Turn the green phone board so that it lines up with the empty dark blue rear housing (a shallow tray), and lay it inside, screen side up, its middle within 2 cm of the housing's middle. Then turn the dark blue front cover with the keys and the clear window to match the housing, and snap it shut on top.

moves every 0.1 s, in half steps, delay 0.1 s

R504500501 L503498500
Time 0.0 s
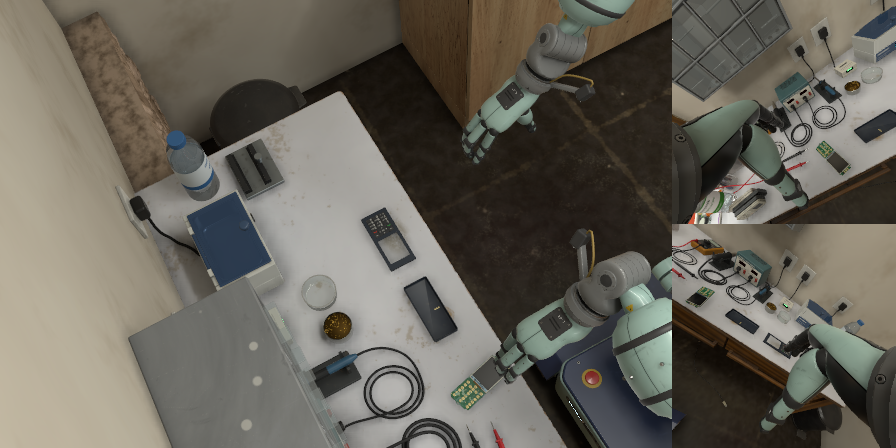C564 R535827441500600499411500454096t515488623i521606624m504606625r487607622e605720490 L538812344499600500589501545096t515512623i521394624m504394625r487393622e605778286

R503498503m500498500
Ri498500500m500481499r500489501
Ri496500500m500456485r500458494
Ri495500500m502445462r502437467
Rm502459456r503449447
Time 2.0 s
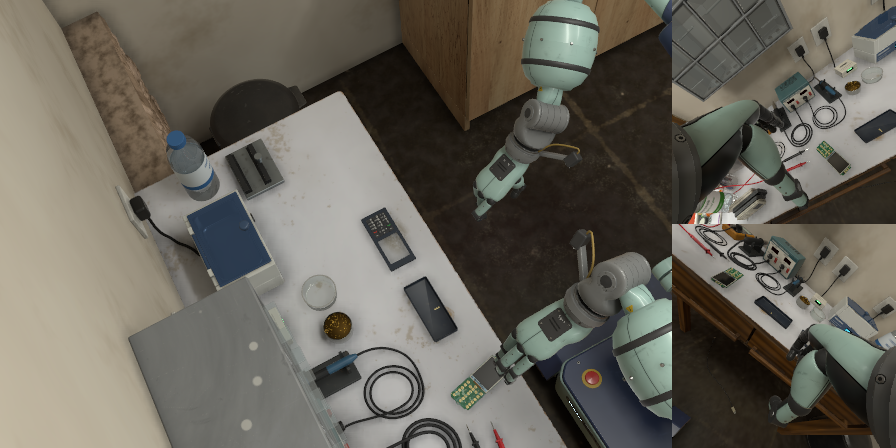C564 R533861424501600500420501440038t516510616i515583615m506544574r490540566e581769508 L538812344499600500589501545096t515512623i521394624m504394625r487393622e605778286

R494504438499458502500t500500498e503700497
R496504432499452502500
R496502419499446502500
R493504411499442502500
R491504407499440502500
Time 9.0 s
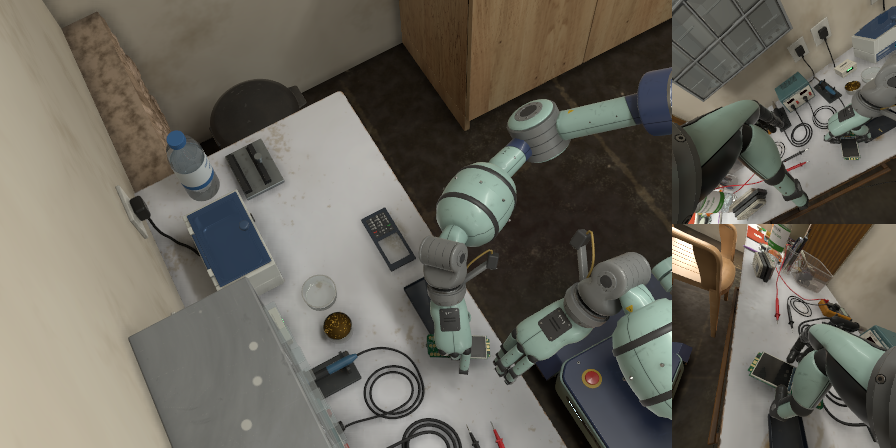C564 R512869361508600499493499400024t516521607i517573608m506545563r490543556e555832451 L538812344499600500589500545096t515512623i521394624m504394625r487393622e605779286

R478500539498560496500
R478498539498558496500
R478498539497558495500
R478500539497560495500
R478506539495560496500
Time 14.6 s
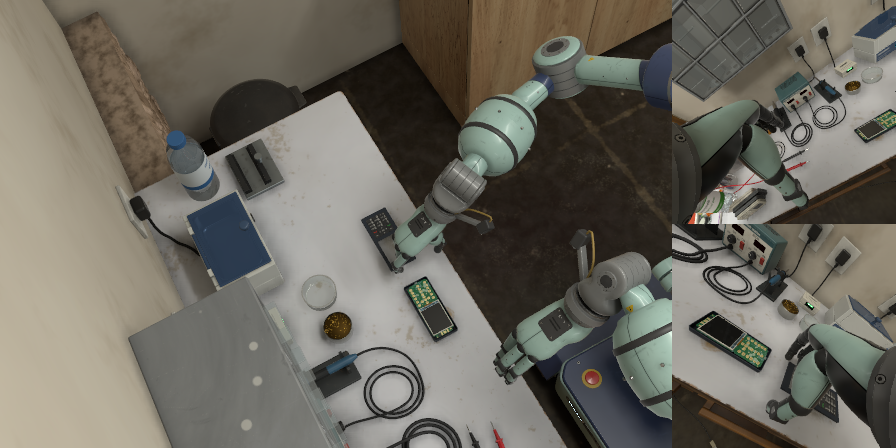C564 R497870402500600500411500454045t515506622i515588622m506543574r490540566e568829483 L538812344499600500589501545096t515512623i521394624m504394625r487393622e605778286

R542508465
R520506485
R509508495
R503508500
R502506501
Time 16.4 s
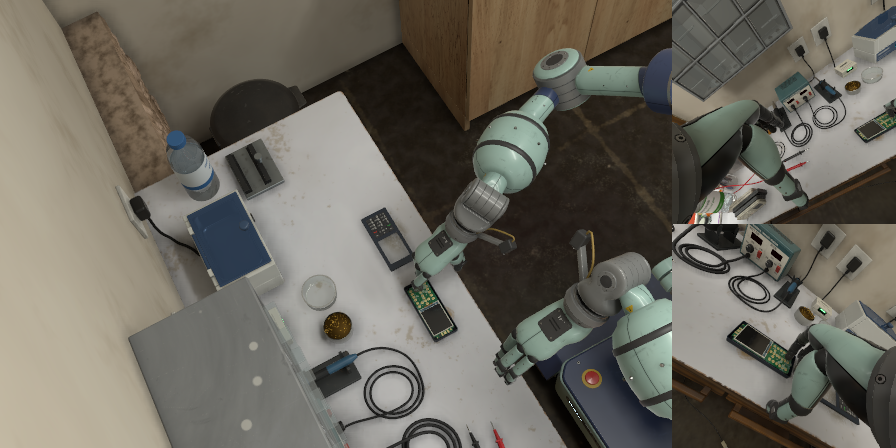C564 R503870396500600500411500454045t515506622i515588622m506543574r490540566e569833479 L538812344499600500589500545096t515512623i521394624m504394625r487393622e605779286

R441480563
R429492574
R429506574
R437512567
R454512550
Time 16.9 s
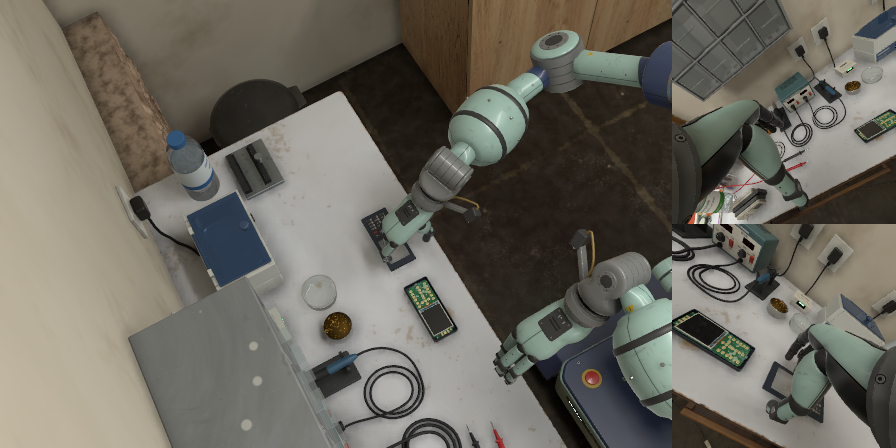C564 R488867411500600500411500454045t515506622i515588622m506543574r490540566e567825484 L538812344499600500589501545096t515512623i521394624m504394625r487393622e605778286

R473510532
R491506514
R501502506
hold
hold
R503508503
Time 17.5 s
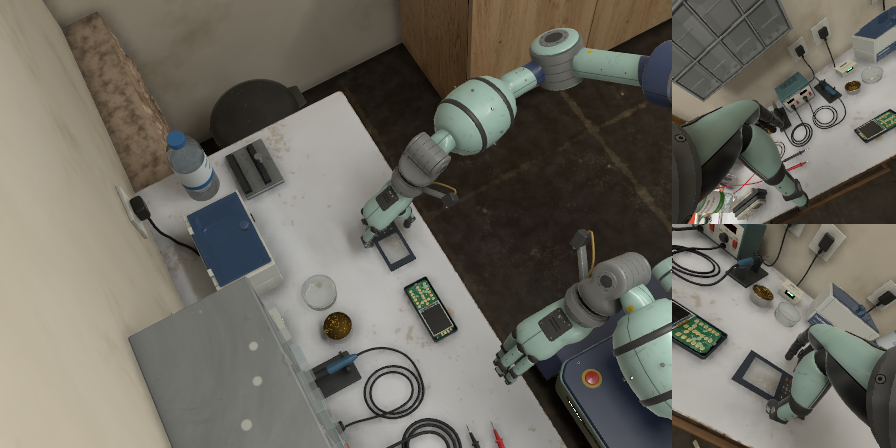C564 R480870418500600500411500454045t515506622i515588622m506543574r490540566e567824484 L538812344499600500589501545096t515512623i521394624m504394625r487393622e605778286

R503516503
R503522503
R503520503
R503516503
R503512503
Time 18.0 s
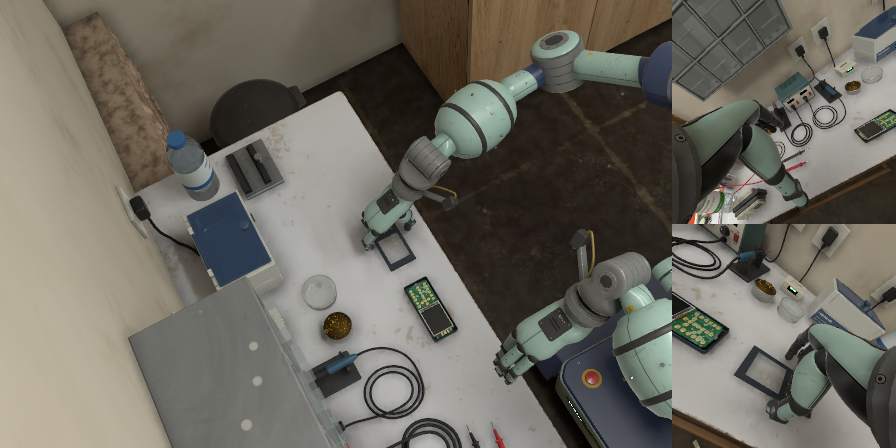C564 R480874419500600500411500454045t515506622i515588622m506543574r490540566e567826484 L538812344499600500589501545096t515512623i521394624m504394625r487393622e605778286

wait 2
Rt501499500
hold
Rt500501498i500498497
R504506501t500506492i500495492
R504512501t500510487i500492488
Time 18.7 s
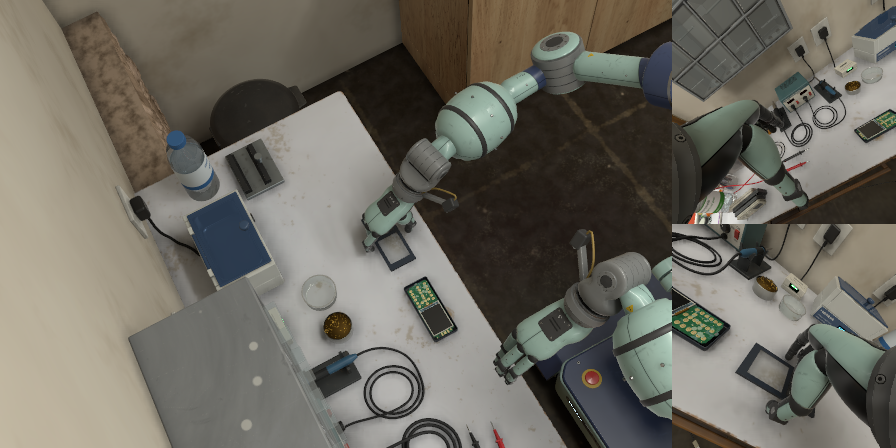C564 R480876419500600500411500454045t515505621i515588622m506543574r490540566e568826484 L538812344499600500589501545096t515512623i521394624m504394625r487393622e605778286

R502512501t501511488i501491489
R502508501t501504493i501496493
R502506501t500499500i500501500
R503508503t499500501i500498501m500500499
R503508503t499503502i500496502m500500497r500500498
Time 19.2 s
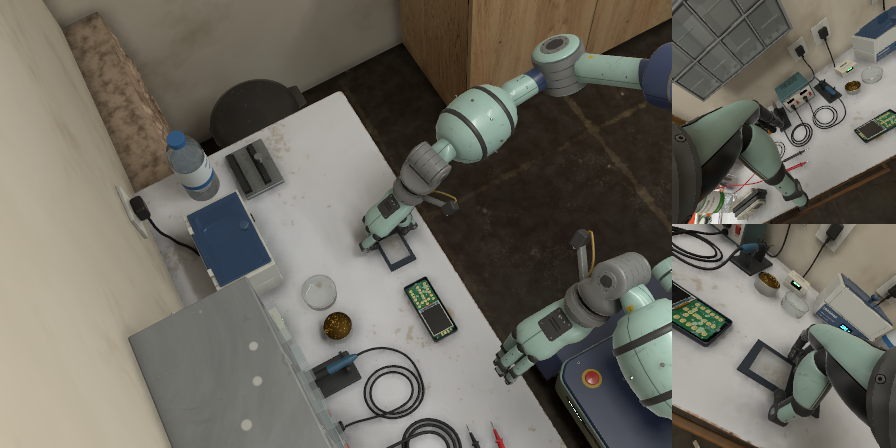C564 R480878418500600500411500454032t516515608i516580608m506543574r490540566e568827483 L538812344499600500589501545096t515512623i521394624m504394625r487393622e605778286

R503508503r500500497
R503504503m500500497
R505498504i500497500m500500497r500500497
R505488504m500500497
R503478503m500500497r500501498
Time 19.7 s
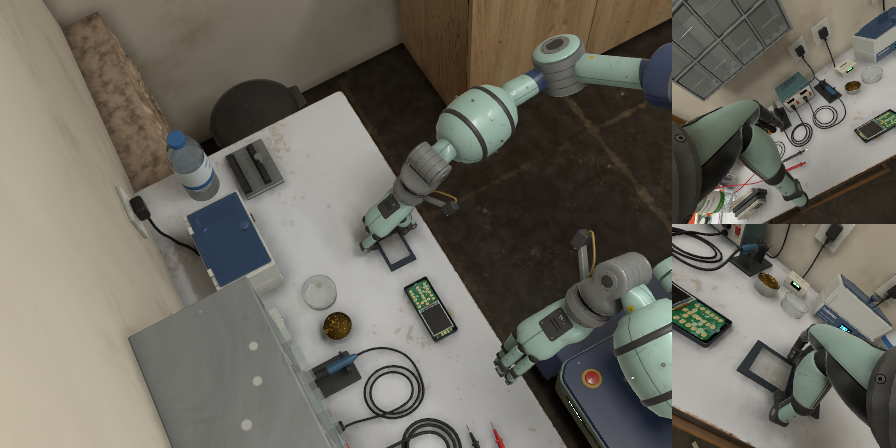C564 R480878418500600500411500454031t515515610i515579610m506544570r490540562e568827483 L538812344499600500589501545096t515512623i521394624m504394625r487393622e605778286

R502472501t500503499i500496499r500501498
R503474503t500504499m500501498r500501498
R503484503t500505499i501495499m500501498r500501498
Rt500506499i501494499m500501498r500501498
Rm500500497r500501498
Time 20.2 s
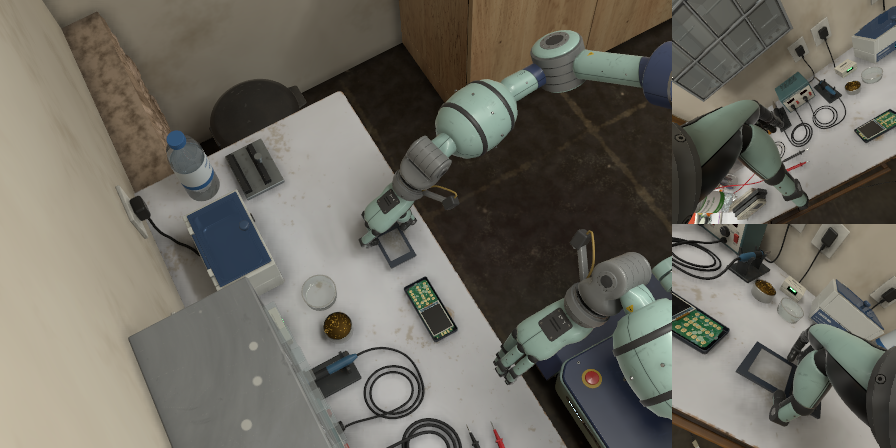C564 R480873419500600500411500454031t515515610i515579610m506544566r490542559e567825484 L538812344499600500589501545096t515512623i521394624m504394625r487393622e605778286

Rr500501498
R504496498m500500498
R510492488r500500499
R517488473
R530484447498500499500
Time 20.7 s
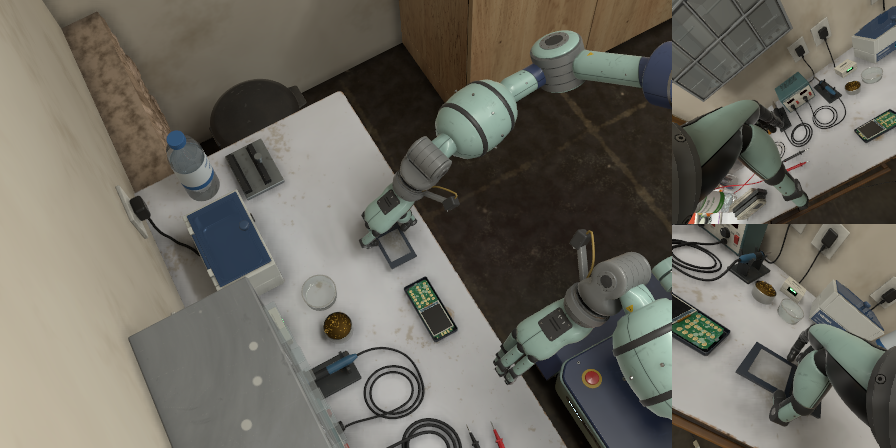C564 R481872417500600500411500454031t515515610i516578610m506545563r490543557e567826484 L538812344499600500589501545096t515512623i521394624m504394625r487393622e605778286

R542484421496500499500
R552488403494500498500
R557494396
R554500400496500499500
R548506410494500498500
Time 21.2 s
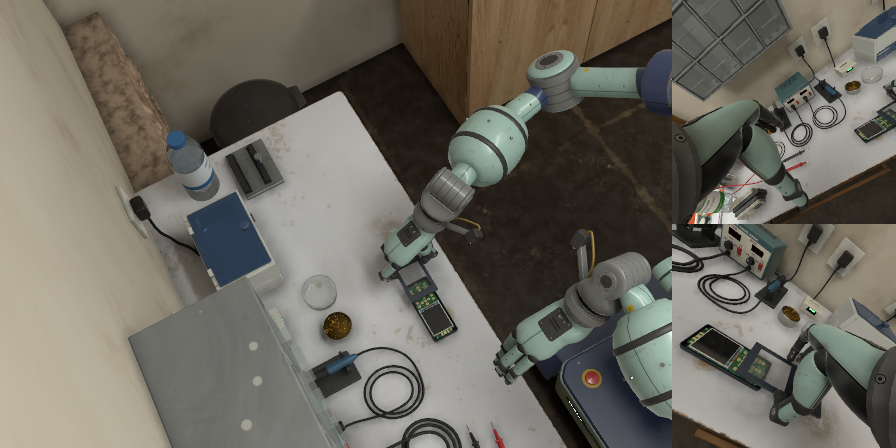C564 R492870396502600497411500454032t515515610i516578610m506545563r490543556e565832475 L538812344499600500589501545096t515512623i521394624m504394625r487393622e605778286

R536510434
R523510459
R512506482
hold
hold
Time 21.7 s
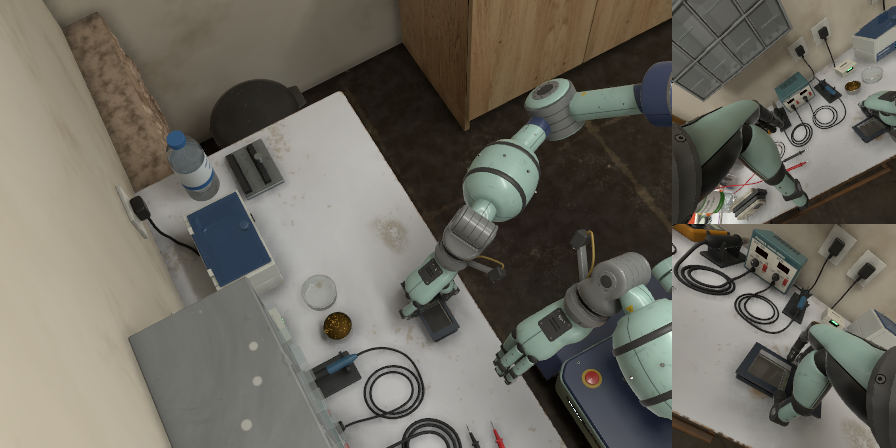C564 R499872381503600494411500454032t515515610i516578610m506545563r490543556e565838465 L538812344499600500589501545096t515512623i521394624m504394625r487393622e605778286

hold
hold
R500504503497498497500
R502508504
R502510504496500499500
R502510501
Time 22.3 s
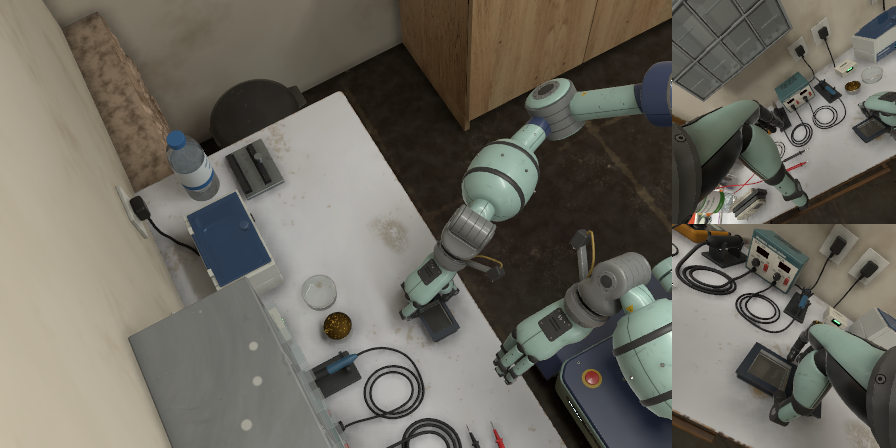C564 R499873381504600493412500453032t515515610i516578610m506545563r490543556e565838466 L538812344499600500589501545096t515512623i521394624m504394625r487393622e605778286

R502508501500500500500
R503506500
hold
R503502503
hold
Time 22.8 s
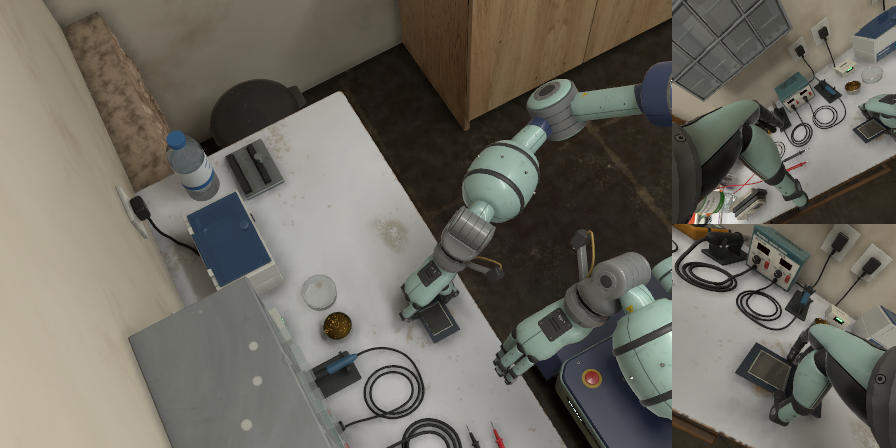C564 R499875381504600492412500453031t515515610i516578610m506545563r490543556e566838466 L538812344499600500589501545096t515512623i521394624m504394625r487393622e605778286

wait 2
Rt500503499i500497499
R502498501t500501500i500500501
R502496501t500499501i500501501
R503494500t500499502i500501502
R503494500t500498503i500502503
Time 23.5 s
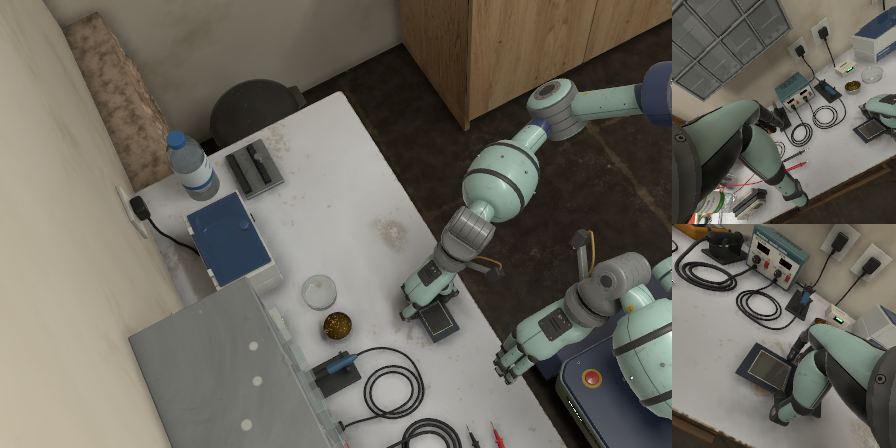C564 R499875381504600492412500453032t515515610i516579611m506545563r490543556e566838466 L538812344499600500589501545096t515512623i521394624m504394625r487393622e605778286

R502492501t500497505i500504506m500499504r500499503
R503490503t500497504i500504505m500500506r500499505
R503490503t500497502m500500506r500499505
R502492501t500497501m500500506r500499505
R502496501i500501500m500499505r500499505e489496485
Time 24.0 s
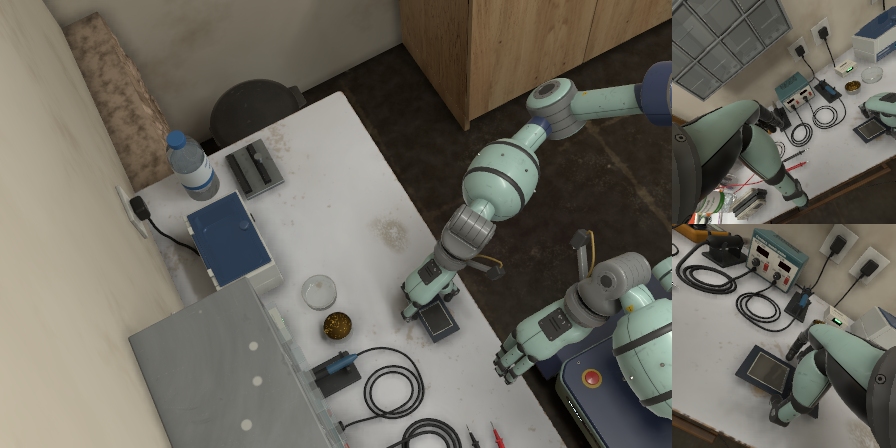C564 R499874381504600492412500453039t515511616i516584617m506544569r490542561e565838466 L538812344499600500589501545096t515512623i521394624m504394625r487393622e605778286

Rm500499504r500499504
Rm500500502
Rt500502497i500499497 L503498503
R504496501502500501500t500506492i500495492
R504496501503500503500t501509491i501492491
R503500503505502504500t501510494i501490494
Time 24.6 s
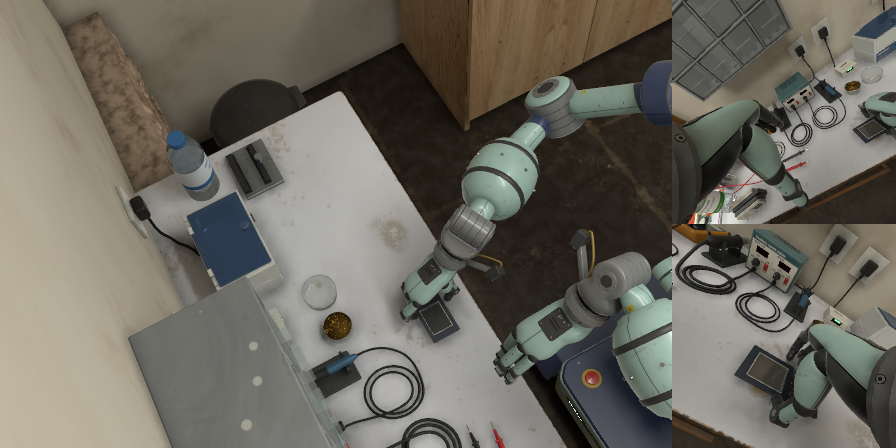C564 R499873381504600493412500453036t515512613i516582614m506544574r490540566e565837467 L538812344499600500589501545096t515512623i521394624m504394625r487393622e605779286

R503504503506502502500t501509497i501490498
R503506503506500502500t501504498i501494498r500500499
R502504501505500504500t500498500i500499500r500500501
R503504503505502504500t501500500i500499500
R503504503506502502500t500501501r500500501
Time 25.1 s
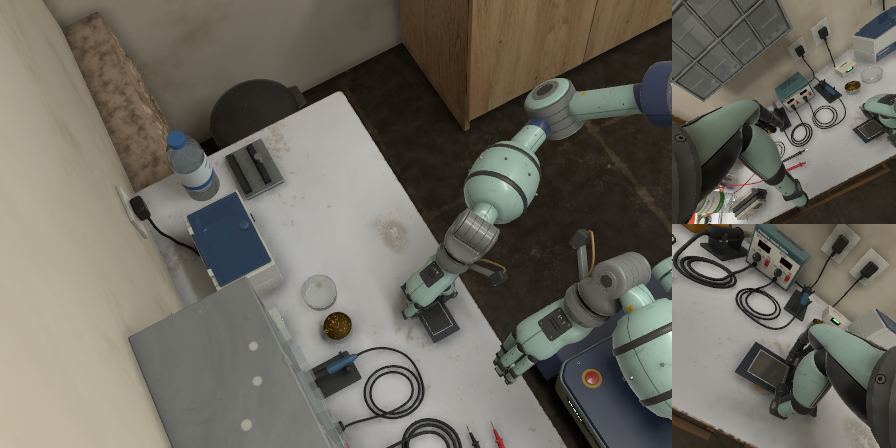C564 R499874381501600497411500454020t517522606i517570607m506544574r490540566e565837466 L538812344499600500589501545096t515512623i521394624m504394625r487393622e605779286

R503504503t500503500
R502504501t500505498i501494498m500500499r500500499
R502508501t501511496i502489496m500500497r500500497
R502510501t500500499i500500501m500500501r500500499
R503510503t500497502i499505502r500500501
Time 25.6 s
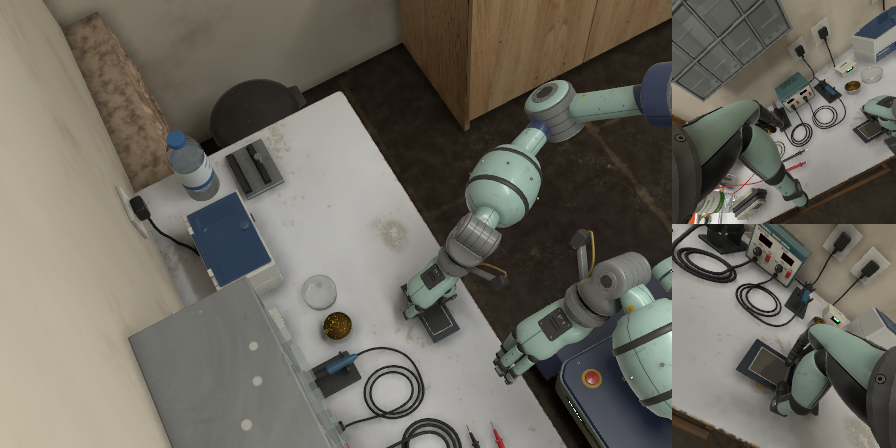C564 R499876381500600500411500454012t517527605i518564606m506544573r490540565e565838465 L538812344499600500589501545096t515512623i521394624m504394625r487393622e605779286

R503512503t499494502i498509503m500500502
R503518503i498508503
R503520503t500495502i499507503
R503520503i498508504
Rt500495503
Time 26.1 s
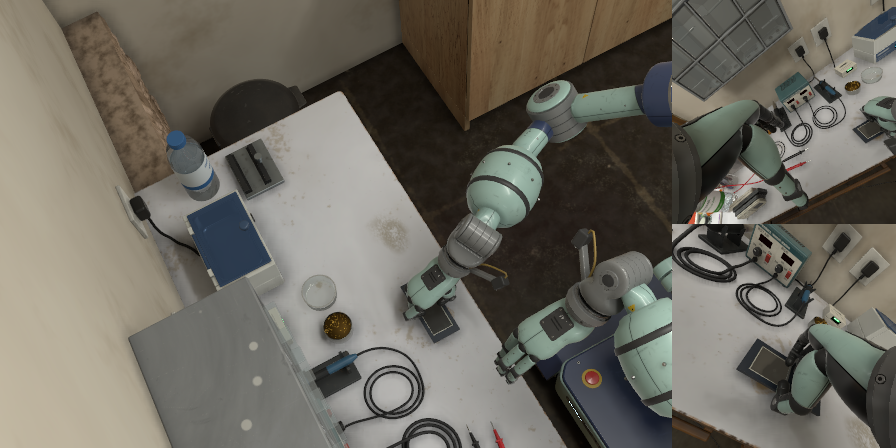C564 R499877381499600499411499454013t517527604i518566606m506543574r490540566e565838465 L538812344499600500589501545096t515512623i521394624m504394625r487393622e605779286

Rt500495503i498509504
Rt500494503i498510504
Ri498510505
R505514504i498511505
R505510504t501493504i498512505
R502508504
R502506504t500498501i499500501r500500499
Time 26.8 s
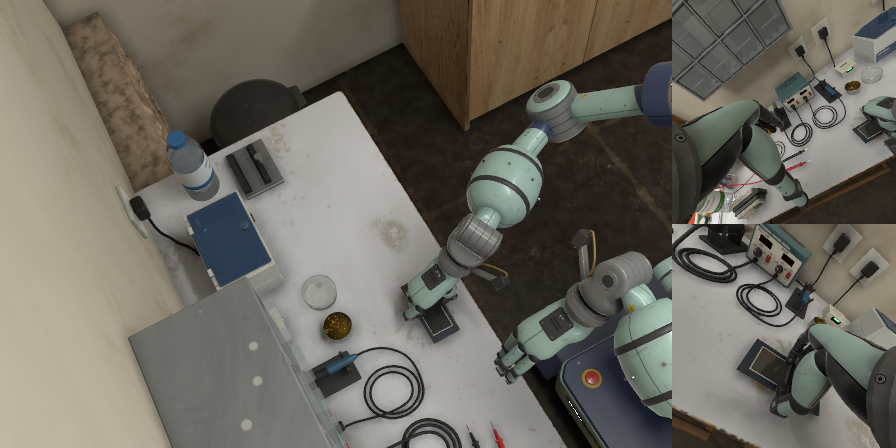C564 R499876381499600499411499454019t517523606i517570607m506543574r490540566e565838465 L538812344499600500589501545096t515512623i521394624m504394625r487393622e605779286

R503506503t500505498i501493498m500500497r500500497
R503504503t500511496i502487496
R503502503t501512496i502487495m500500497r500500497
R503498503t501508498i501495498m500500497r500500497
R502494501t500493503i498509504m500500502r500500503
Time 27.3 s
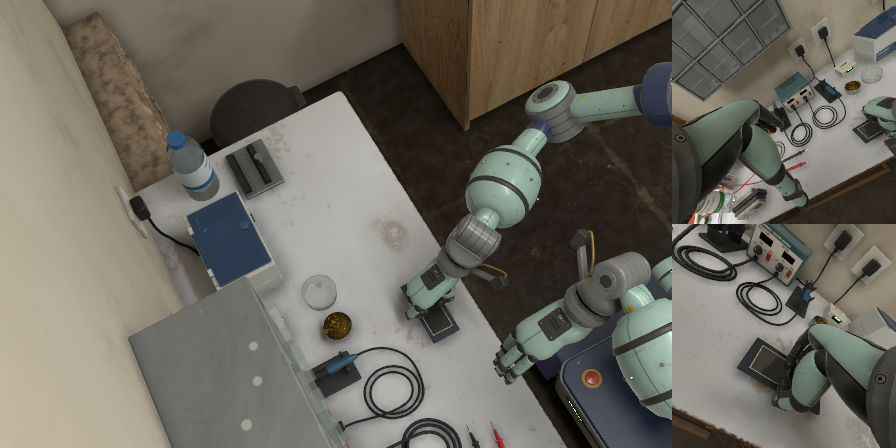C564 R499877381500600500411500454004t517533603i519559603m506543571r490541563e565838465 L538812344499600500589500545096t515512623i521394624m504394625r487393622e605779286

R502494501
Rm500499503
R503496503m500500502r500500501
R502496501i500503500
R502494501i500502500
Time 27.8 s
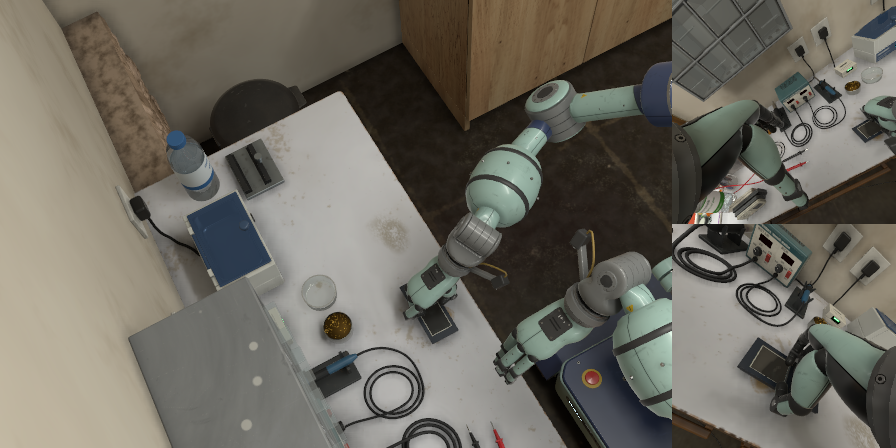C564 R499876382500600500411500454016t517525607i517569608m506543574r490540566e565838465 L538812344499600500589501545096t515512623i521394624m504394625r487393622e605779286

R502492501
R503492503i500499500
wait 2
R502498501
hold
Rt500498500i500502500
R503496497t499495500i499505500
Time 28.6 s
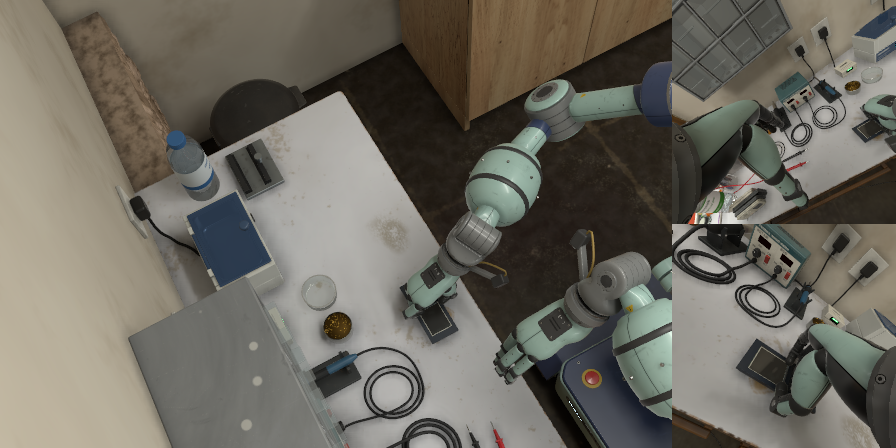C564 R499875382500600500411500454017t517524607i517569608m506543574r490540566e564838465 L538812344499600500589501545096t515512623i521394624m504394625r487393622e605779286

R501496493t498492500i499509500
Rt498490505i498510505
Rt499489510i499508508
Rt500491510i500505509
Rt500495507i500505507
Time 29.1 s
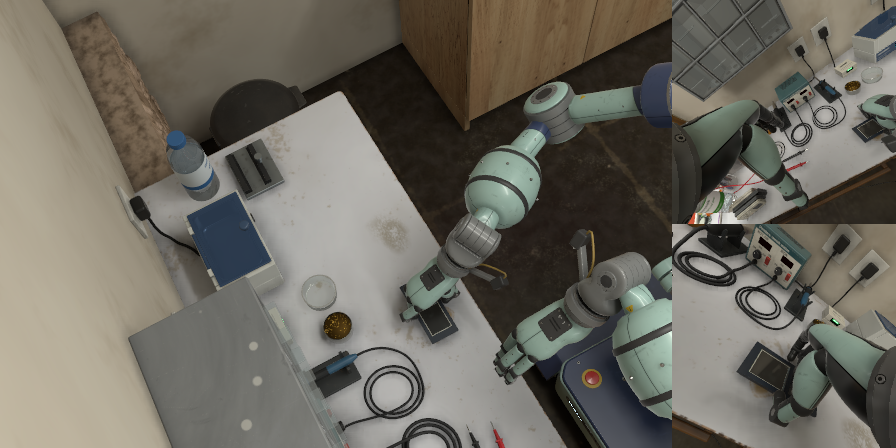C564 R499875381500600500411500454034t515513612i515581613m506543574r490540566e564838464 L538812344499600500589501545096t515512623i521394624m504394625r487393622e605779286

R502494501t499498503
R502492501
R502492501
R503494503500502500500
R503500503t501500500
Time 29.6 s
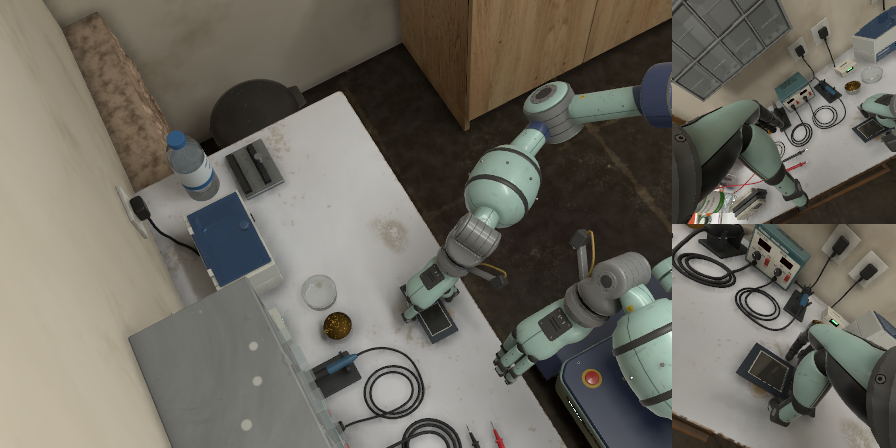C564 R499874381500600500411500454042t514508619i515586619m506543574r490540566e564838464 L538812344499600500589501545096t515512623i521394624m504394625r487393622e605779286

R502506501
R503512500
R503512500
R503508503
hold
